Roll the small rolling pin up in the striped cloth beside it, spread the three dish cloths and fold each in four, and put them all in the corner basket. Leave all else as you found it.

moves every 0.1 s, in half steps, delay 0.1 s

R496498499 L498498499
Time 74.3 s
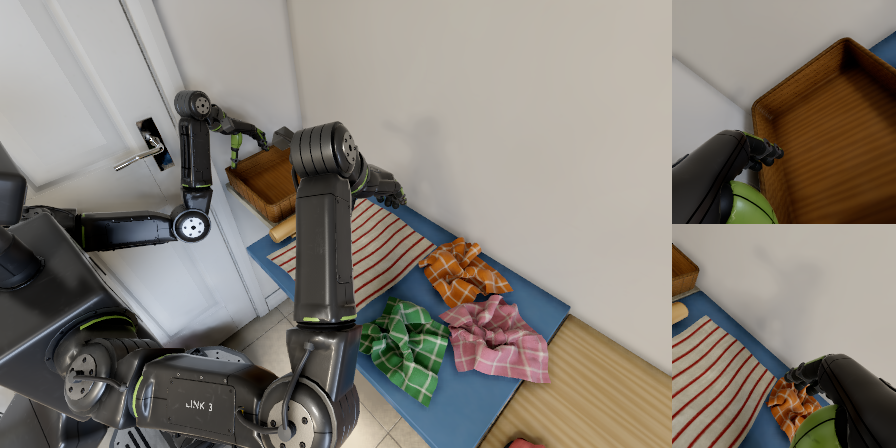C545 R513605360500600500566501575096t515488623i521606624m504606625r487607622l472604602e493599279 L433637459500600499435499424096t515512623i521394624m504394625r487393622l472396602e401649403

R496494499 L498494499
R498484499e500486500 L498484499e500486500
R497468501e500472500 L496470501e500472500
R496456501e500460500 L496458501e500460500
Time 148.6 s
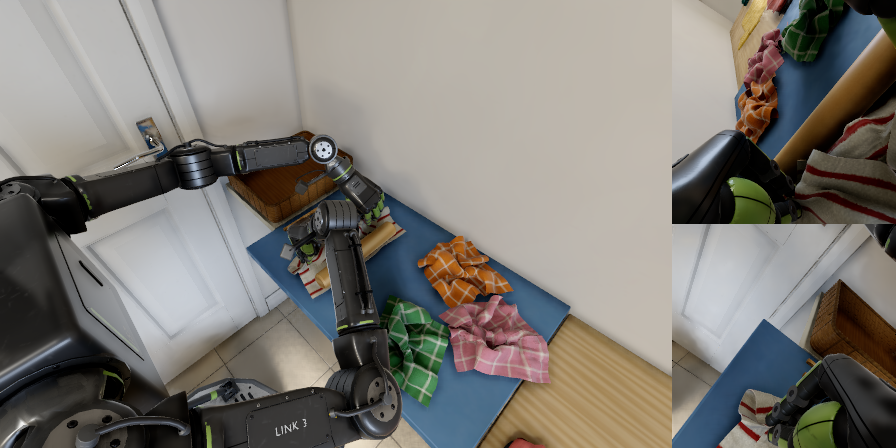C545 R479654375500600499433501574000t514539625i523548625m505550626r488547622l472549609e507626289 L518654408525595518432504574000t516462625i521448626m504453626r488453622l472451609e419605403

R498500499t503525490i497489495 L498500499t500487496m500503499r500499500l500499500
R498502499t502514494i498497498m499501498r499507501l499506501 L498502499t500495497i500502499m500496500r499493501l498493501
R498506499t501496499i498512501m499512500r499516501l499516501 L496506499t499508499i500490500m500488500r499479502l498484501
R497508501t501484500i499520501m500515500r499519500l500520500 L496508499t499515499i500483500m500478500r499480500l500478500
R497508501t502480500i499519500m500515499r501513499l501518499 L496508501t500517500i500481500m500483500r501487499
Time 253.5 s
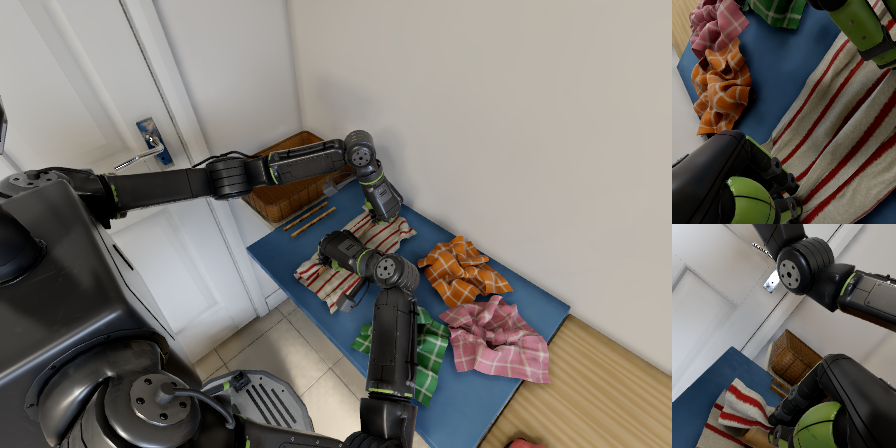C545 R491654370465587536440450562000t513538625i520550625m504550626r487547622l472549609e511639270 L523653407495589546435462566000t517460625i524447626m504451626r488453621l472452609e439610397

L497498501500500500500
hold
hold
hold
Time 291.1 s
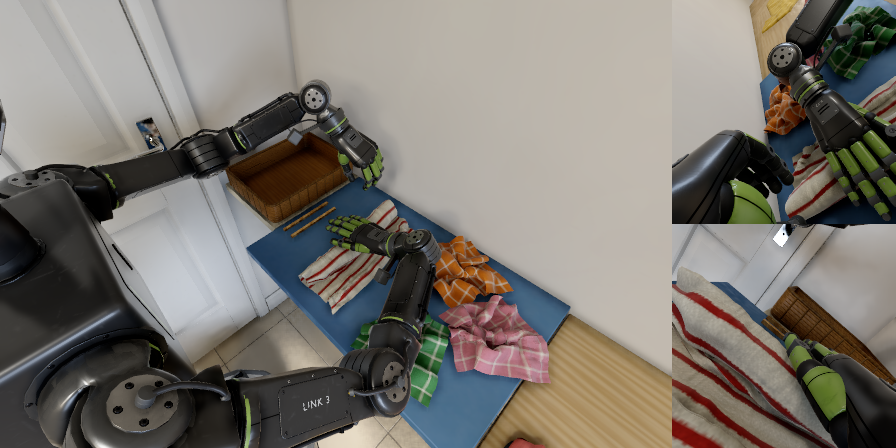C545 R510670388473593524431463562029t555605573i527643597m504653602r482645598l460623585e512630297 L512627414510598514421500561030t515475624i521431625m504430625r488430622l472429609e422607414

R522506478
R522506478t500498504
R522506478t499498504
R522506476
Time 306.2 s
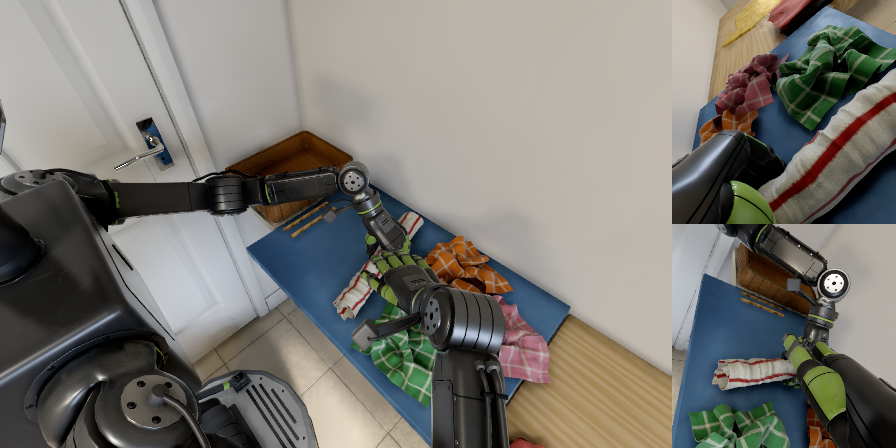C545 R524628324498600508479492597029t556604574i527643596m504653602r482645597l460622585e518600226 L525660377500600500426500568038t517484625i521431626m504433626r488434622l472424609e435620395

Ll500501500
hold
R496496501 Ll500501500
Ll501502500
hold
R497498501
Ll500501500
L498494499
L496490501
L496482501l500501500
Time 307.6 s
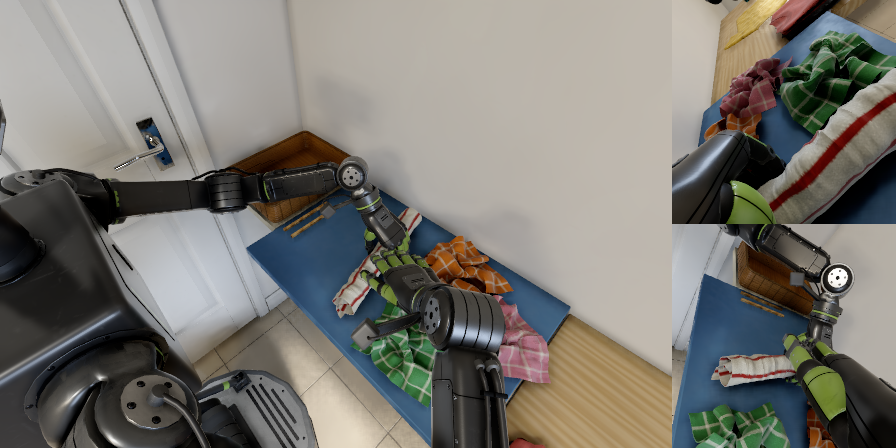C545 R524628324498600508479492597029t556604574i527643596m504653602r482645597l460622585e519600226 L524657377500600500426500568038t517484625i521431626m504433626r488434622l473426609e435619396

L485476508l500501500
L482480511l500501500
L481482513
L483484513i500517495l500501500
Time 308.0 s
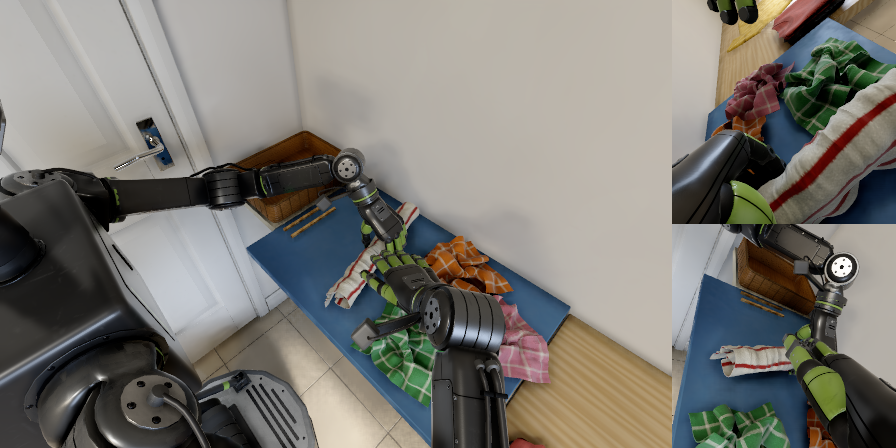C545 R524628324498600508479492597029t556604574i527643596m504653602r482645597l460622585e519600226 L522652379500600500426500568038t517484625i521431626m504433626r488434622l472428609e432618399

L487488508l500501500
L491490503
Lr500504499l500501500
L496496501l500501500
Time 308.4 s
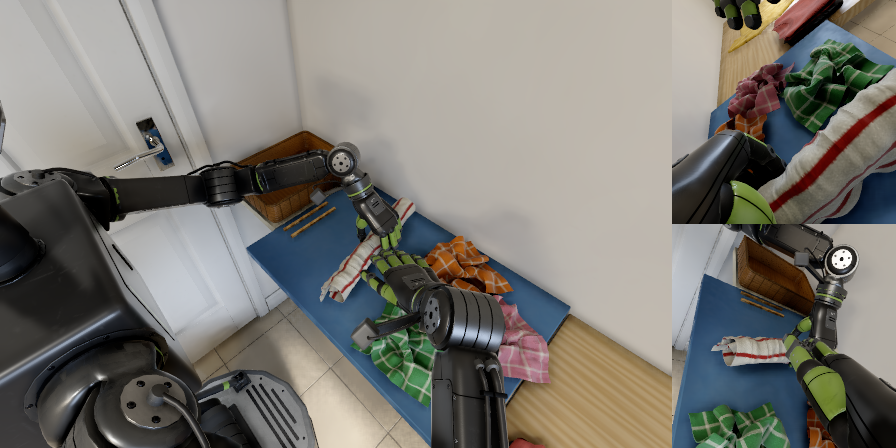C545 R524628324498600508479492597029t556604574i527643596m504653602r482645597l460622585e519600226 L520650380500600500426500568038t517485625i521431626m504433626r488434622l472429609e431618401

hold
Ll500502500
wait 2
Ll500502500
hold
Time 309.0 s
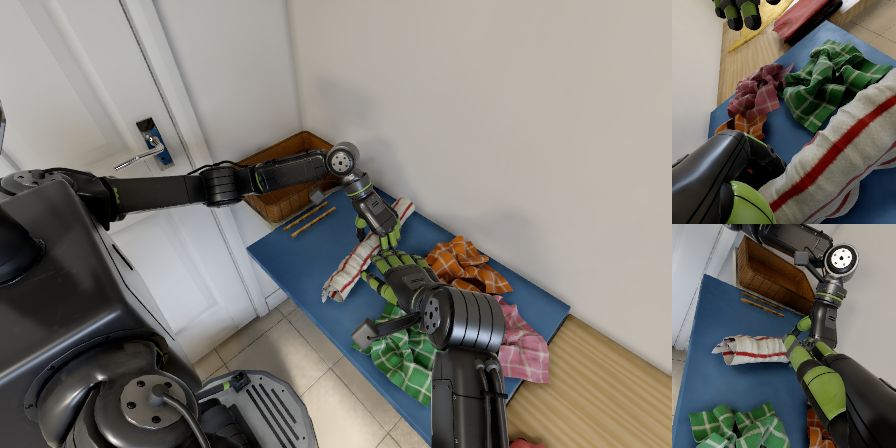C545 R524628324498600508479492597029t556604574i527643596m504653602r482645597l460622585e519600226 L520650380500600500426500568038t517485625i521431626m504433626r488434622l472431609e431618401

hold
Ll501502500
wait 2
Ll500501500
R496494501e501492498 L498492499m500511497l500501500
R496482501e501480498 L498480499e503478503
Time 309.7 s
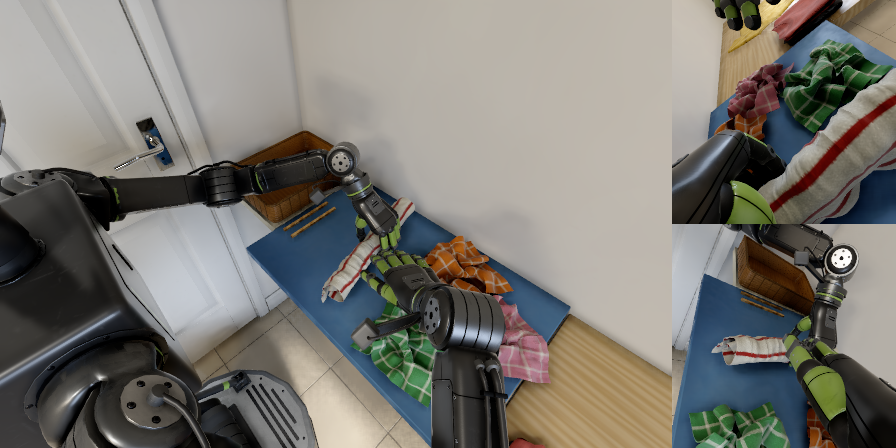C545 R524628324498600508479492597029t556604574i527643596m504653602r482645597l460622585e519600226 L520650380500600500426500568038t517485625i521431626m504433626r488434622l473434609e431618401

R498466499e500468500 L497464501l500501500e501462503
R498452499e500458500 L497450501m501511496r500504499l500501500e502452501
R496444501e501454503 L496442499e504448499
R496444501e501454503 L496442499l500501500e504448499
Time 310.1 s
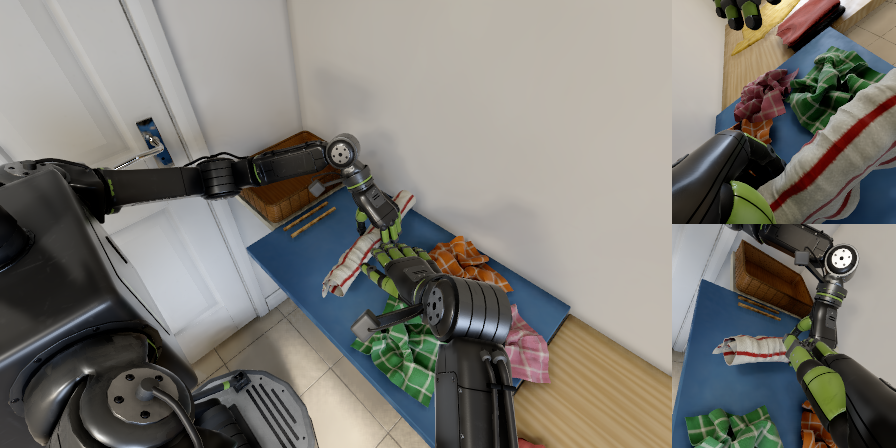C545 R524620324498600508479492597029t556604574i527643596m504653602r482645597l460622585e519591226 L520642380500600500426500568037t517485625i521432626m504434626r487434622l473435609e431609401

R496448501e500456500 L496446501r500504499l500501500e503452499
R498452499e500456500 L496450501l500501500e503452499
R498454499e500456500 L498452499l500501500e503452499
R497454501e500456500 L498454499e503454499
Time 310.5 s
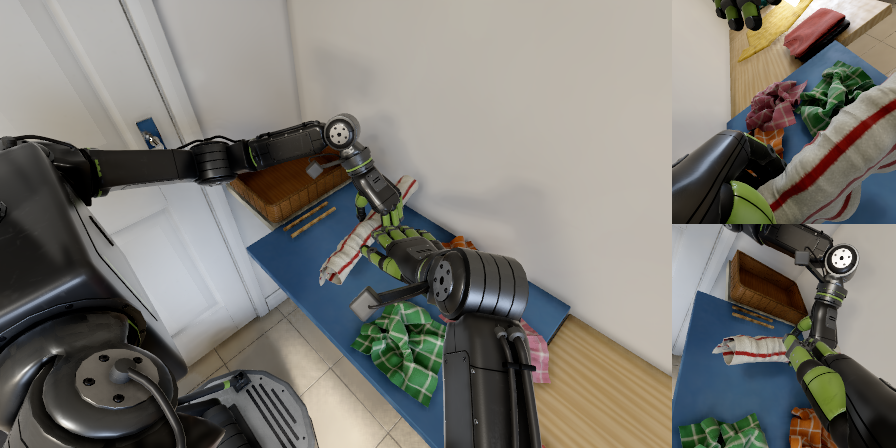C545 R524610324498600508479492597029t556604574i527643596m504653602r482645597l460622585e519584227 L520633380500600500426500568037t517484625i521432625m504434626r487435622l473436609e431601401

R496460501e498458499 L496460499l500502500e503458497
R496474499e497468497 L496474501r501504499e501468496
hold
Ll500502499
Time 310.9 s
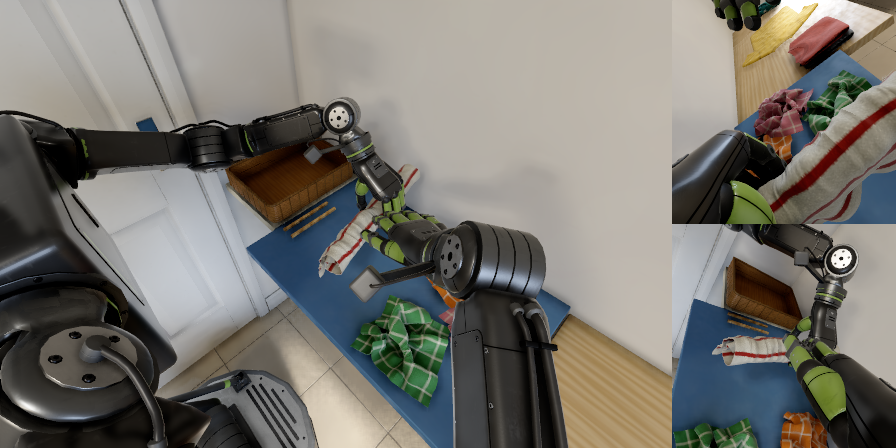C545 R524602324498600508479492597029t556604574i527643596m504653602r482645597l460622585e518574226 L520625380500600500426500568037t517485625i521432625m504434626r487435622l473437609e431592401

L496496499
hold
Lr500504499l500501500
hold
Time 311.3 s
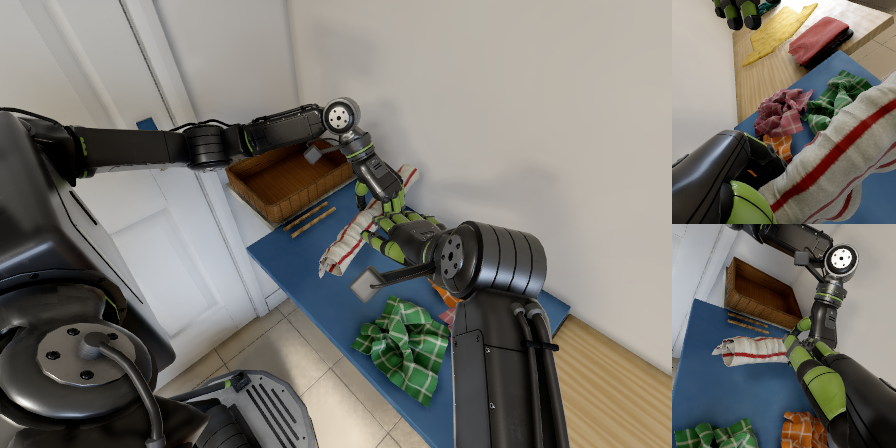C545 R524603324498600508479492597029t556604574i527643596m504653602r482645597l460622585e518574226 L520625380500600500426500568037t518485625i521432625m504434626r488435622l472438609e431593401

hold
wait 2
L496494501
L489496509
L481500521501502503500
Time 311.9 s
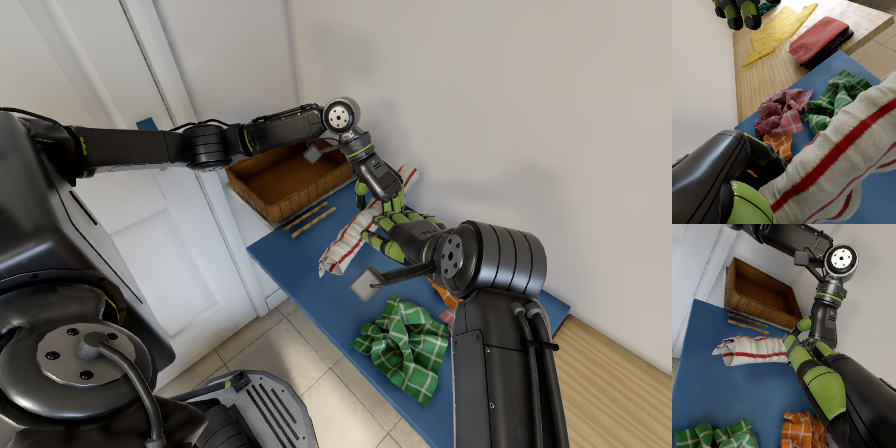C545 R524603324498600508479492597029t556604574i527643596m504653602r482645597l460622585e518575226 L519625381500600500426500568037t517485625i521432625m504434626r487435622l472438609e430593402

L470504535503502505500
L465504543505502504500
L463506545505502504500
L463506545504502506500
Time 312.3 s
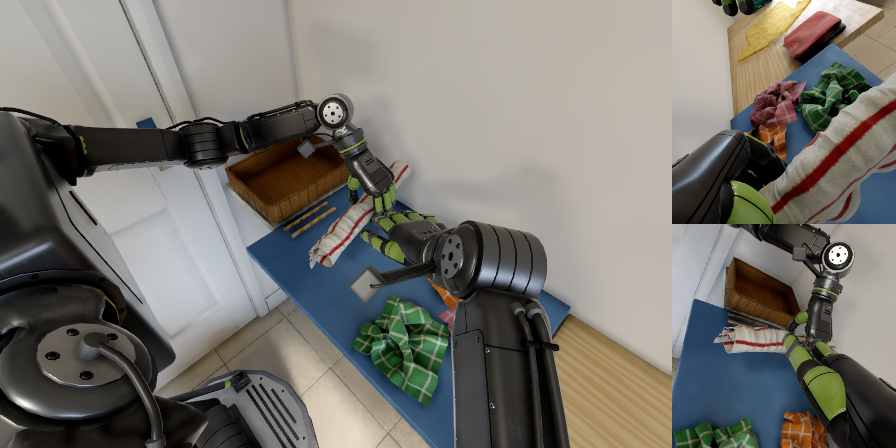C545 R524603324498600508479492597029t556604574i527643596m504653602r482645597l460622585e518575226 L514626387498600502427497568037t518485625i521432625m504434626r487435622l472438609e427593405

L463506545504502506500
L463506545504502506500
L461506544504502506500
L461506544504502506500
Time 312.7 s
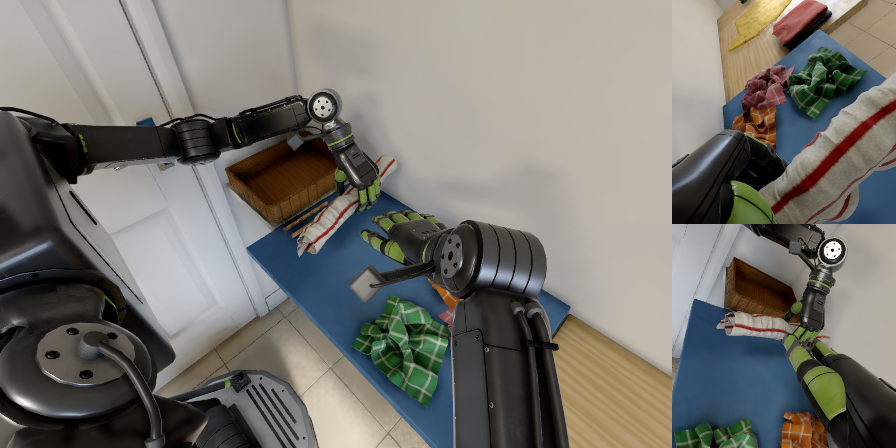C545 R524603324498600508479492597029t556604574i527643596m504653602r482645597l460622585e518574226 L506629398493600506428491569037t517485625i521432625m504434626r487435622l472438609e420593410

L463506545505502504500
L463506545505502504500
L463504545506502506500
L463502545508502507500
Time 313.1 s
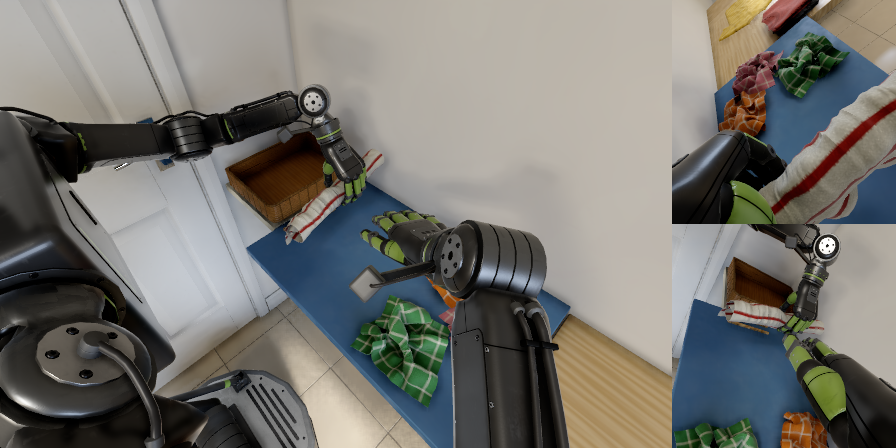C545 R524603324498600508479492597029t556604574i527643596m504653602r482645597l460622585e518574226 L499631407491599509430487570037t518485625i521432625m504434626r487435622l472438609e416593412

L464502547508502507500
L463502545508502507500
L465502545506502506500
L465502545506502508500
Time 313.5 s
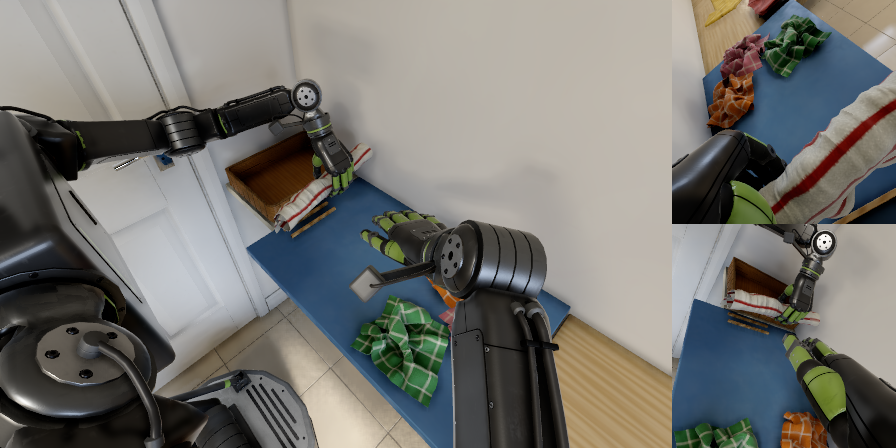C545 R524603324498600508479492597029t556604574i527643596m504653602r482645597l460622585e518574226 L491632417486598515432479570037t518485625i521432625m504434626r487435622l472438609e412592415

L462502547508502509500
L463502545508502507500
L462502547508502507500
L465502545508502507500
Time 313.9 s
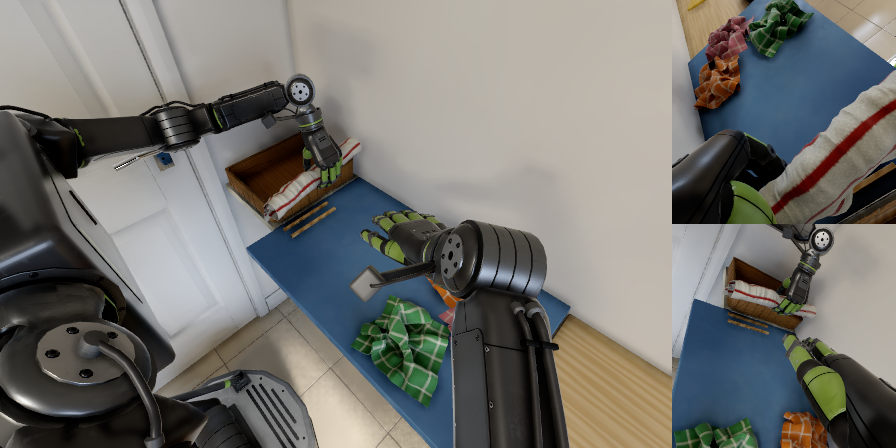C545 R524603324498600508479492597029t556604574i527643596m504653602r482645597l460622585e518574226 L483633428480596521434471570037t518485625i521432625m504434626r487435622l472438609e407590418

L465502545508502507500
L465502545508502507500
L463500545506502506500
L463500545506500506500e486484512
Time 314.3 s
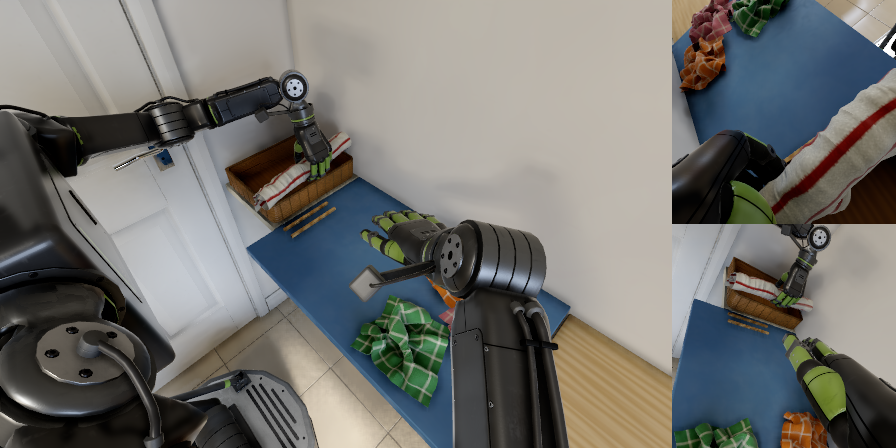C545 R524603324498600508479492597029t556604574i527643596m504653602r482645597l460622585e518574226 L475635438475593527437464569037t518484625i521432625m504434626r487435622l472438609e404588420

L463502545505500504500
L463500545505500504500
L463500545
L463500545505500504500
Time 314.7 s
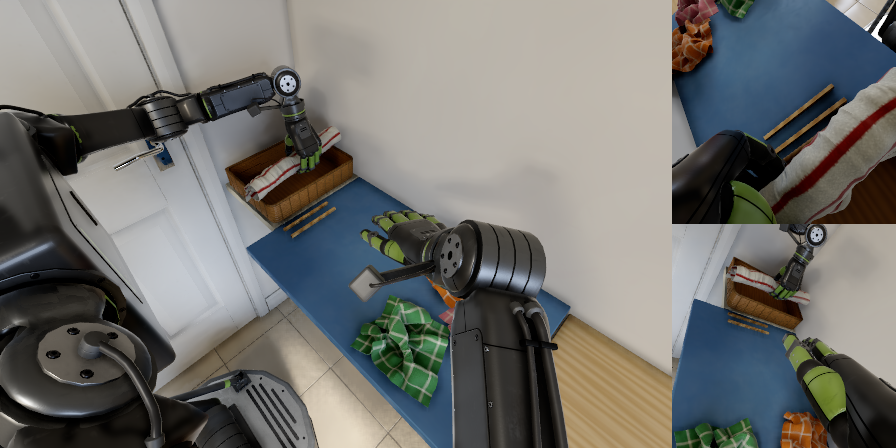C545 R524603324498600508479492597029t556604574i527643596m504653602r482645597l460622585e518575226 L468635447473592530438460568037t518484625i521432625m504434626r487435622l472438609e401586422

L463502545505500504500
L463502545505500504500
L463500545505500504500
L463498543505500504500
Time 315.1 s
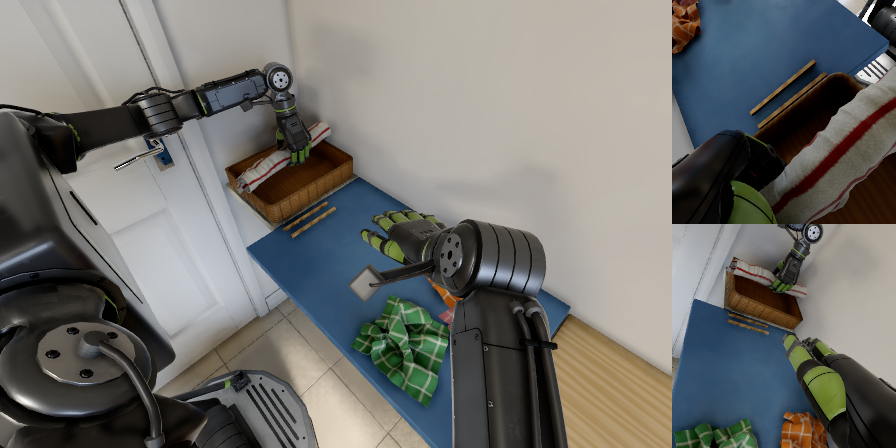C545 R524603324498600508479492597029t556604574i527643596m504653602r482645597l460622585e518575226 L459636458470590533440456566036t518484625i521432625m504434626r487435622l472438609e398584424

L466500542503500503500
L469500536503500503500
L476498528
L481498519504500501500
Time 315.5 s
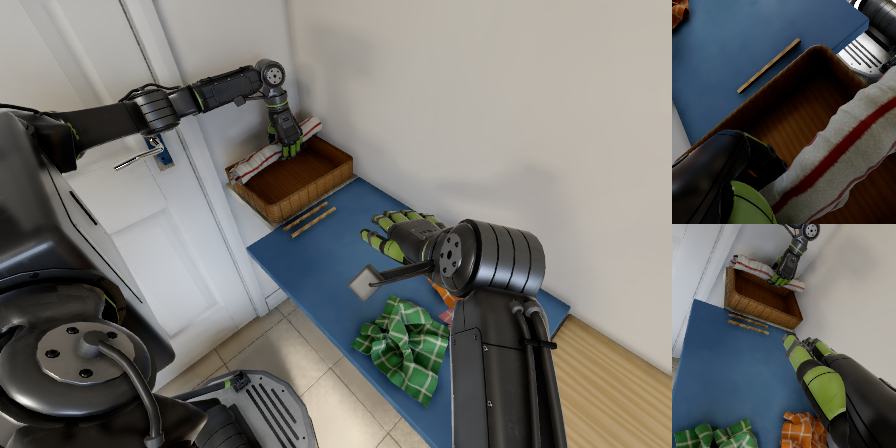C545 R524603324498600508479492597029t556604574i527643596m504653602r482645597l460622585e518575226 L453637467468588535441452565036t518484625i521432625m504434626r487435622l472438609e397583424

L489498509
hold
L498496499
hold
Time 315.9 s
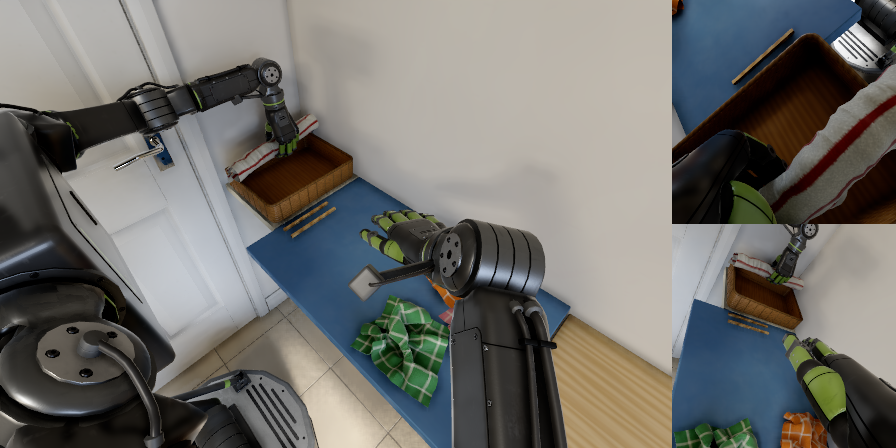C545 R524603324498600508479492597029t556604574i527643596m504653602r482645597l460622585e518575226 L451637469467587536441451564036t518484625i521432625m504434626r487435622l472438609e396583424

hold
hold
hold
L499496496
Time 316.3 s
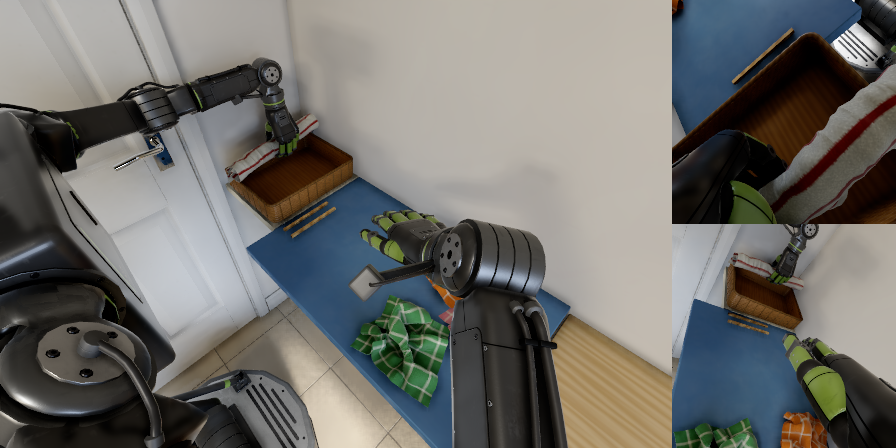C545 R524603324498600508479492597029t556604574i527643596m504653602r482645597l460622585e518575226 L451637469467587536441451564036t518484625i521432625m504434626r487435622l472438609e397583424

hold
hold
L499496497
hold
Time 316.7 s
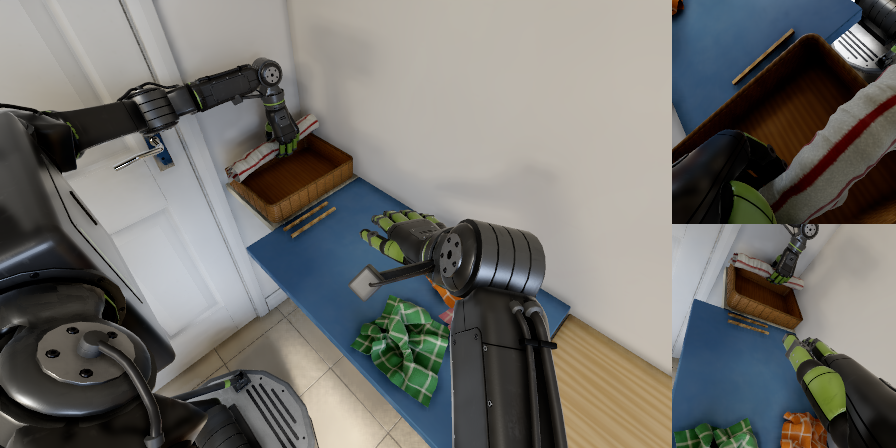C545 R524603324498600508479492597029t556604574i527643596m504653602r482645597l460622585e518575226 L451637469467587536441451564036t518484625i521432625m504434626r487435622l472438609e397583424

hold
L500502500
L501506503
L503512503498500499500
R498498499 L504516506
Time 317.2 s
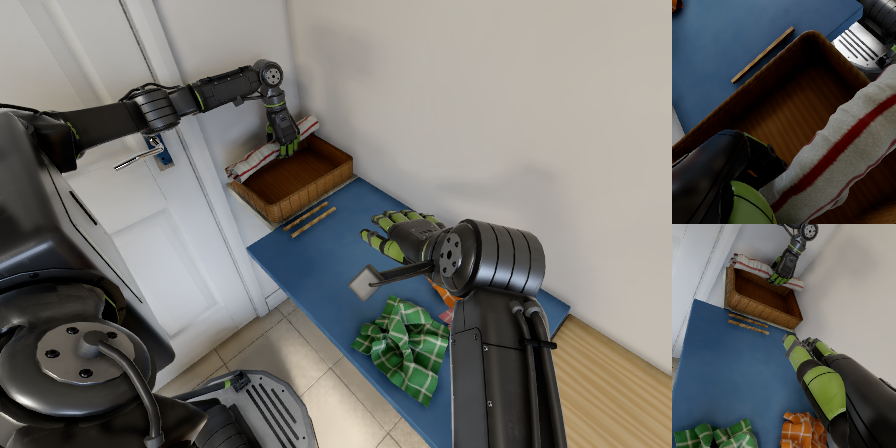C545 R524603324498600508479492597029t556604574i527643596m504653602r482645597l460622585e518575226 L452639470467588535441452565036t518484625i521432625m504434626r487435622l472438609e398583424

L504518508499500497500
L504518506
L501518504
L497518501
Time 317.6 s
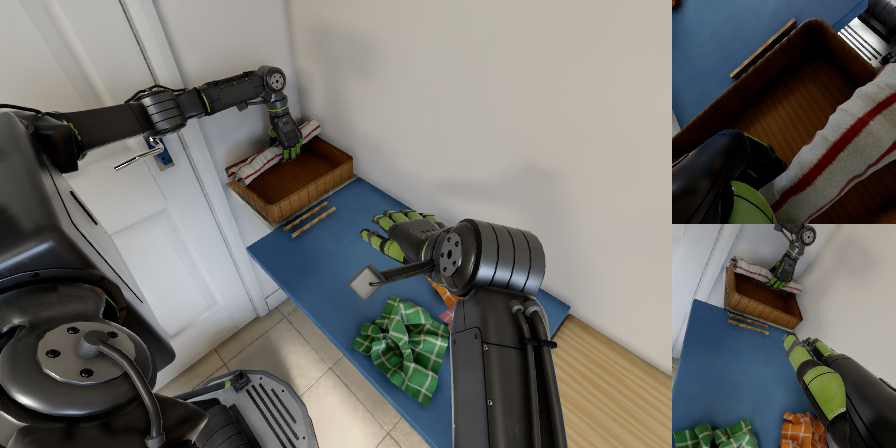C545 R524603324498600508479492597029t556604574i527643596m504653602r482645597l460622585e518575226 L453644471468588534440453565036t518484625i521432625m504434626r487435622l472438609e401583423

L496520501
L493520502499500497500
L493520502
L496520501
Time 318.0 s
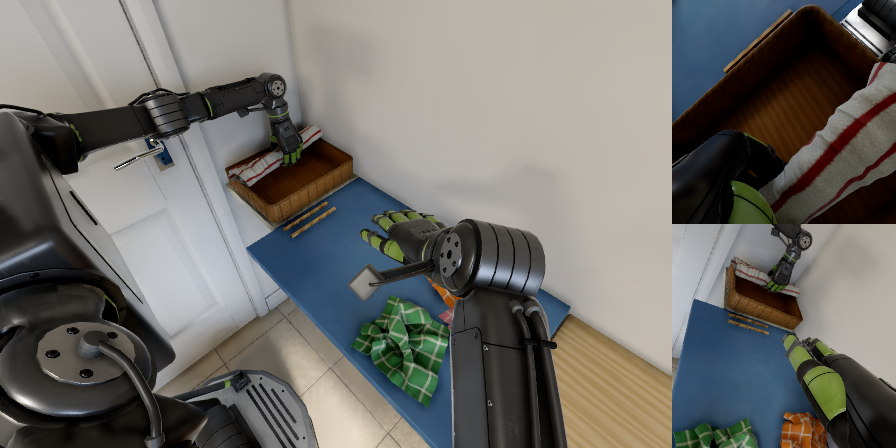C545 R524603324498600508479492597029t556604574i527643596m504653602r482645597l460622585e518575226 L452649472469589534440454565036t518484625i521432625m504434626r487435622l472438609e404585422

L496518499
L497514501
L496510501
L496506499498502499500
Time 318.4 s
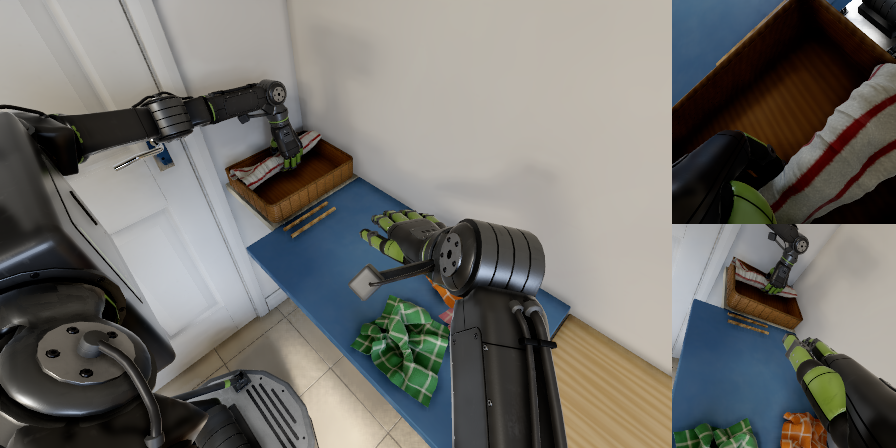C545 R524603324498600508479492597029t556604574i527643596m504653602r482645597l460622585e518575226 L452653473469589534440454565036t518484625i521432625m504434626r487435622l472438609e405586421

L496502499
L501498498501500498500
L499496497
hold
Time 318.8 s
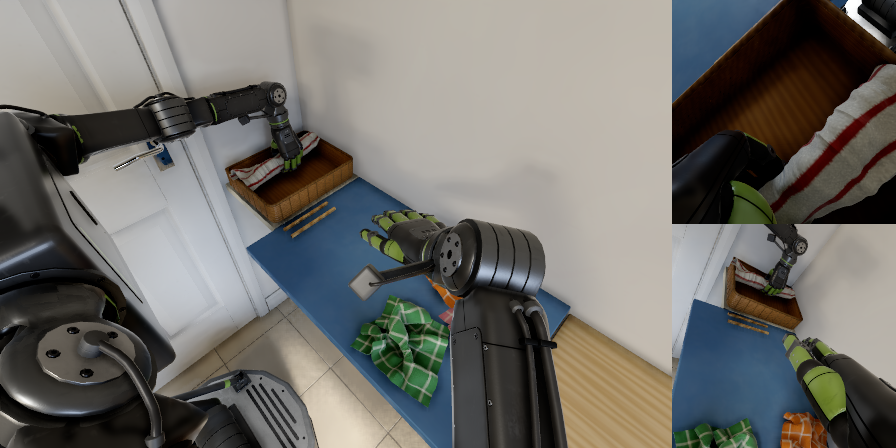C545 R524603324498600508479492597029t556604574i527643596m504653602r482645597l460622585e518575226 L452654473470589534440455566036t518484625i521432625m504434626r487435622l472438609e407586420

hold
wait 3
L496500499
L496502501
L495504503501500503500
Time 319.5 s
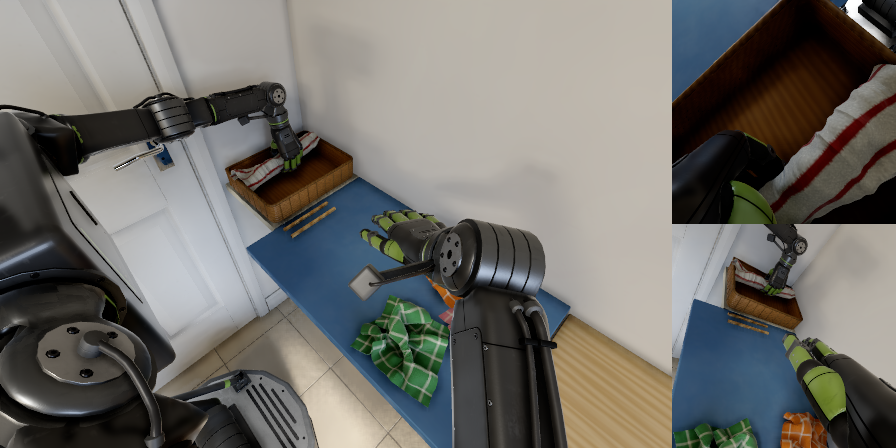C545 R524603324498600508479492597029t556604574i527643596m504653602r482645597l460622585e518575226 L451655473470589534440455566036t518484625i521432625m504434626r487435622l472438609e407586420

L495504503
L495506503
L496506501502500501500
hold
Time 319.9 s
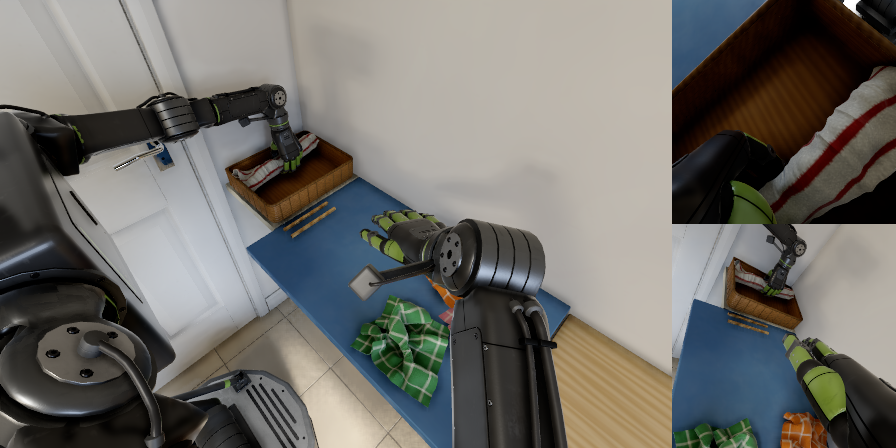C545 R524603324498600508479492597029t556604574i527643596m504653602r482645597l460622585e518575226 L451657474469589534441454566036t518484625i521432625m504434626r487435622l472438609e410585419

L494498498
hold
L497496497
hold
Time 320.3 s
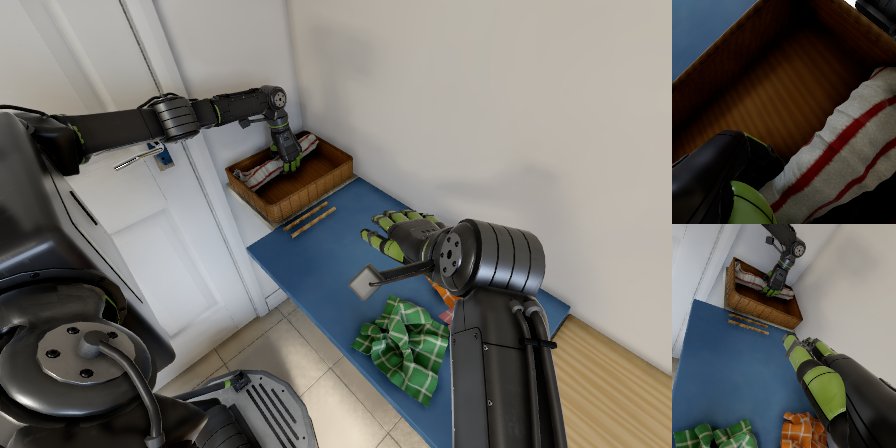C545 R524603324498600508479492597029t556604574i527643596m504653602r482645597l460622585e518575226 L450657474468588535441453565036t518484625i521432625m504434626r487435622l472438609e410586419

hold
L499498497
L499502497
L497502497
L497500497
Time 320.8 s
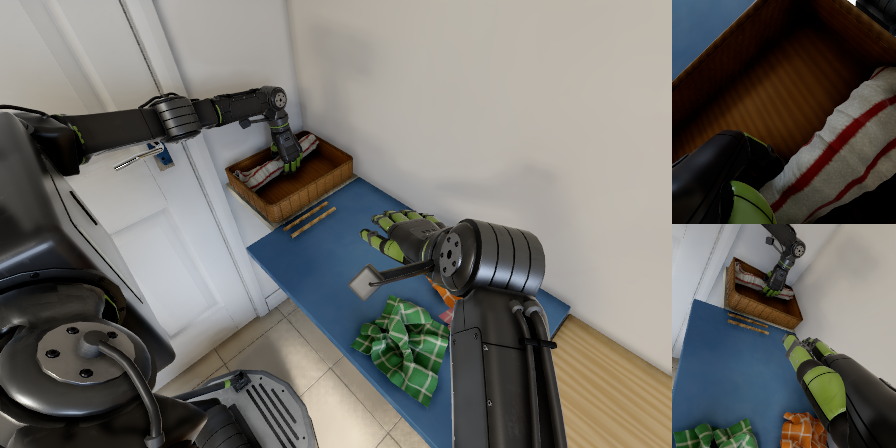C545 R524603324498600508479492597029t556604574i527643596m504653602r482645597l460622585e518575226 L451658474468588535441453565036t518484625i521432625m504434626r487435622l472438609e411585419

hold
hold
hold
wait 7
L495498496
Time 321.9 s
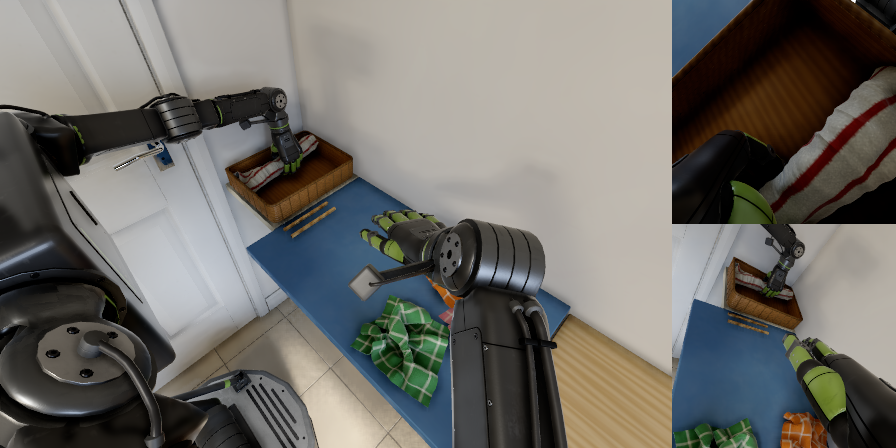C545 R524603324498600508479492597029t556604574i527643596m504653602r482645597l460622585e518575226 L450659474468588535441453565036t518484625i521432625m504434626r487435622l472438609e411585418

L495500496
L497504497
L499504496
L497504497t500469492
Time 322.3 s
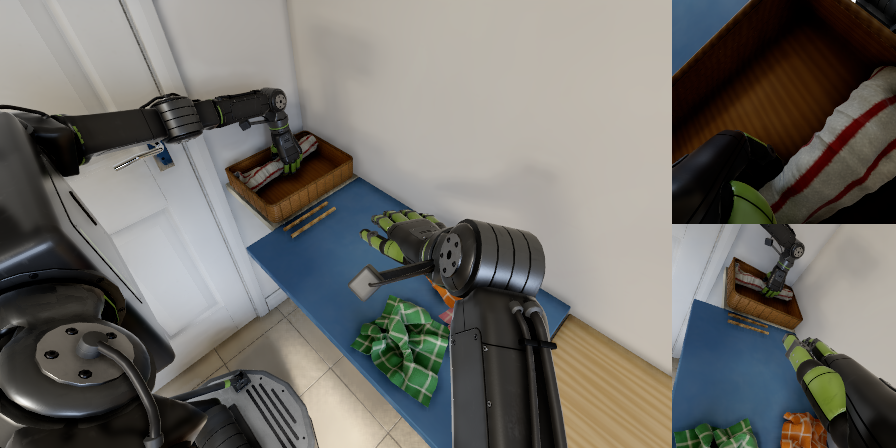C545 R524602324498600508479492597029t556604574i527643596m504653602r482645597l460622585e518575226 L450659474468588534441453565036t518484625i521433625m504435626r487435622l472438609e412585418

Lr501505499
hold
hold
Lt500471493i499513497m500509497r500503499l500500501
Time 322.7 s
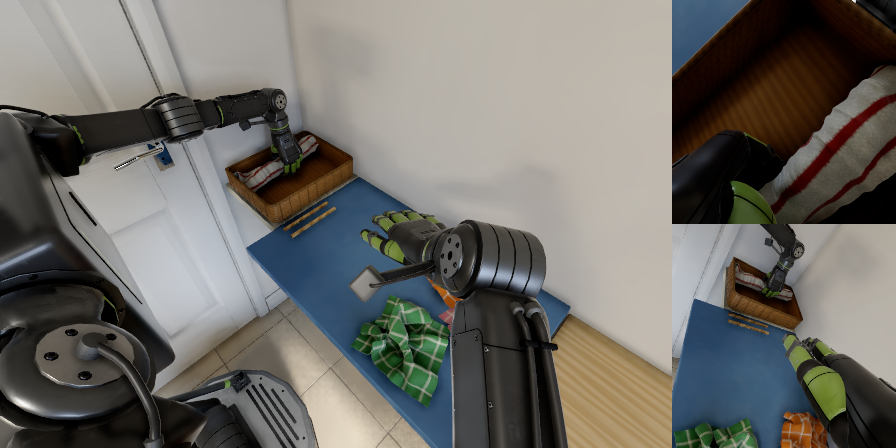C545 R524603324498600508479492597029t556604574i527643596m504653602r482645597l460622585e519575226 L450659474468588534441453565035t518484625i521433625m504435626r488435622l472438609e413585418

L497500497t499482497i499504499m500500499r500496499l500492501
L497498497t498497500i500490501m500490500r500490500l500484501
L499496497t498505500i500484501m500484500r500484500l499482500
L499494497t499507500i500483501m500484500r500485500l500484499
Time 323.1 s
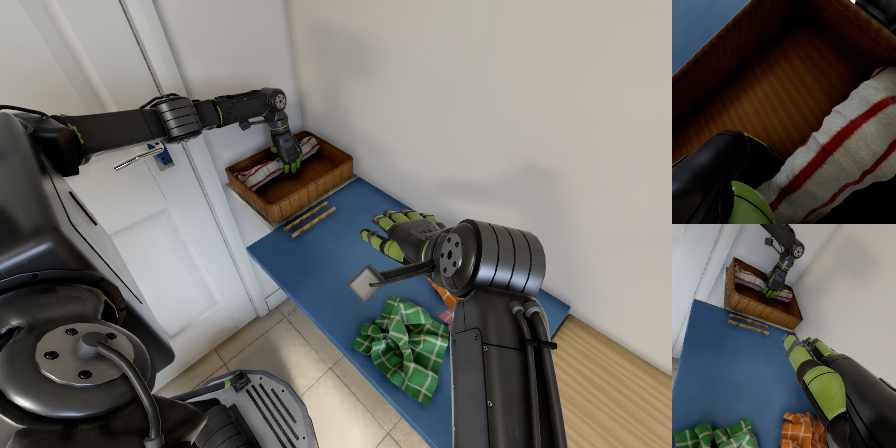C545 R524602324498600508479492597029t556604574i527643596m504653602r482645597l460622585e519575226 L450659474468588535441453565041t516484625i521429625m504428625r488426622l472423610e411585418

L499494496t499508500i500483500m500484500
L497496495t499503499i500485499m500488499
L497496495i500487499m500491499
L497498495t500499500i500490499
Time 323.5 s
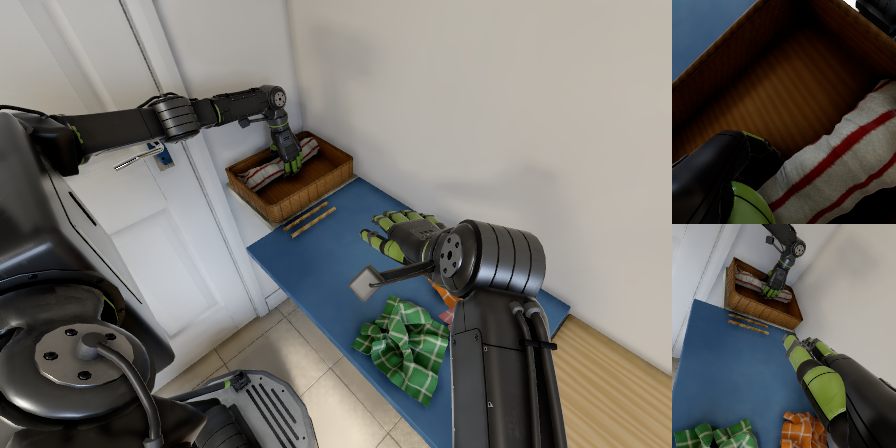C545 R524603324498600508479492597029t556604574i527643596m504653602r482645597l460622585e519575226 L450657474468588535441453565062t515491624i521415625m504413624r488417622l472414609e410585419

hold
L497500497i500495500m500500501
Lm500502501
Li500497501m500503501
Li500498500m500504500
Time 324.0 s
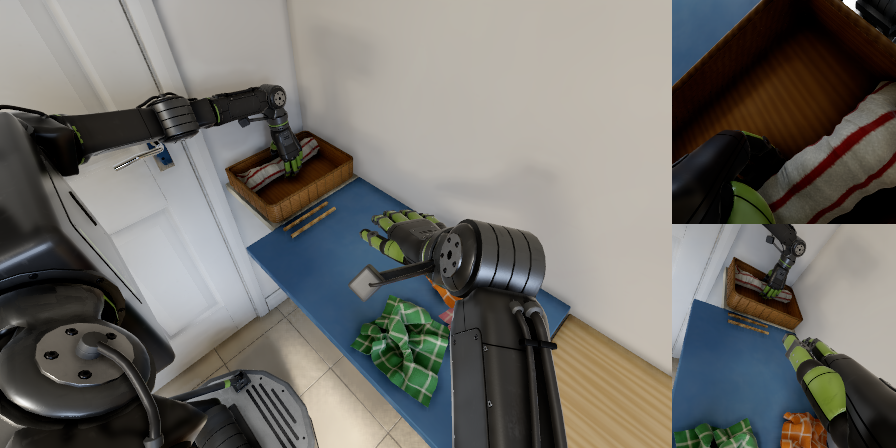C545 R524603324498600508479492597029t556604574i527643596m504653602r482645597l460622585e519575226 L450656474468588535441453565063t515490624i521413625m504412625r488417622l472414609e409586419

L497500495i500499500m500504500
L501490492i500499500
L506476487i501500500
L512458483i500503500
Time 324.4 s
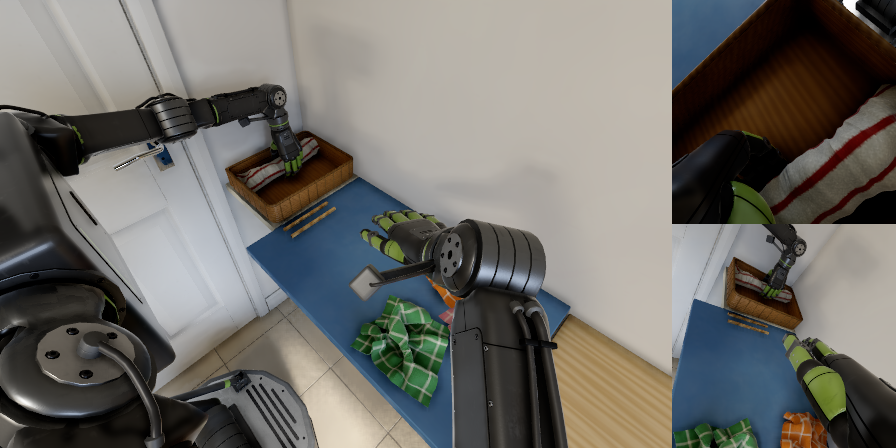C545 R524603324498600508479492597029t556604574i527643596m504653602r482645597l460622585e518575226 L451654473468588535441453565061t515490624i521412625m504416625r488417622l472414609e407586420

L514448477i500504500
L517448472e484486512
L523454467i500502500
L526456464
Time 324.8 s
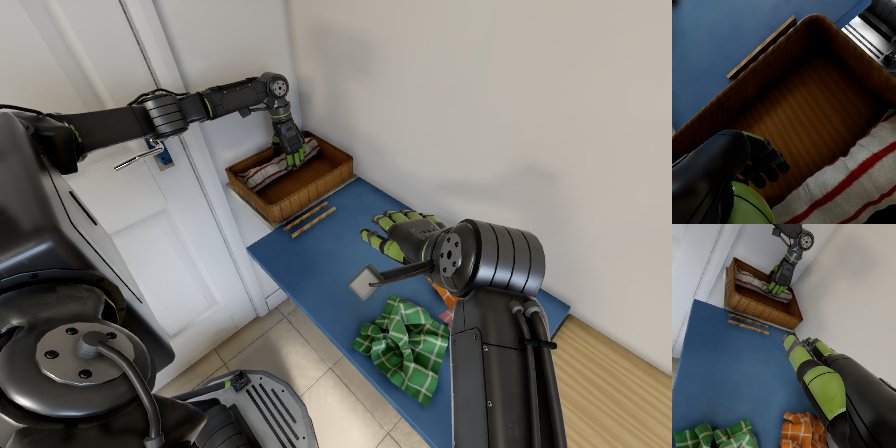C545 R524602324498600508479492597029t556604574i527643596m504653602r482645597l460622585e518575226 L456644468469588535441453565059t515490624i521416625m504416625r488417622l472414609e402584422

L527460462
L527462462
L530466459
L532474458497498497500
